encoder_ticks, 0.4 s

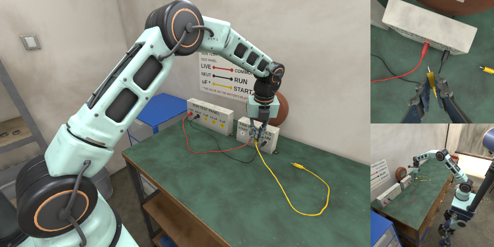R joints 4 46 -8 74 14 55 -52, 660 -68 114, 12 8 -99, 58 -82 0, 12. Torso joints 396. Base. Camera 47 -326 558, 58 64 -50, 71 -70 -7
2090,2576,1952,2886,2211,2675,1453,12,396,0,0,2048

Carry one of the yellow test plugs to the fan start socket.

1910,2580,1848,2907,2239,2638,1897,0,396,0,0,2048
